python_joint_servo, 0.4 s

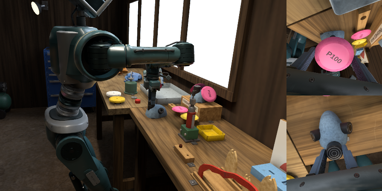R joints 93 17 -105 104 -91 75 -83, 387 -12 86, 0 0 -100, -17 -99 0, 38. L joints 69 44 -76 81 -53 76 -108, 475 122 135, -26 -75 -61, 77 -54 34, 89. Torso joints 434. Base. Camera -176 -1015 466, 43 85 -29, 90 -44 4
right.servo_j([1.628, 0.294, -1.841, 1.821, -1.585, 1.311, -1.454])
right.gripper.move(0.038)
left.servo_j([1.212, 0.776, -1.323, 1.410, -0.918, 1.323, -1.883])
left.gripper.move(0.089)
torso.move(0.434)
base.move(0.000, 0.000, 0.000)

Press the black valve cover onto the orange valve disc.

right.servo_j([1.596, 0.279, -1.862, 1.791, -1.605, 1.295, -1.464])
right.gripper.move(0.028)
left.servo_j([1.212, 0.771, -1.323, 1.397, -0.916, 1.328, -1.887])
left.gripper.move(0.079)
